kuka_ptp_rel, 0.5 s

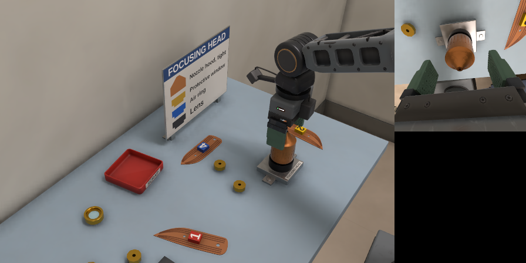R joints 16 4 112 0 64 166, 424 -104 115, 1 0 -100, -4 -100 0, 86. Torso joints 405. Camera 171 650 753, 41 -65 -64, -84 -54 0

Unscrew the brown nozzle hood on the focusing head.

PTP_REL {A1 -0.07, A2 2.67, A3 3.64, A4 0.02, A5 -6.33, A6 0.02}
GRIP(62.0)
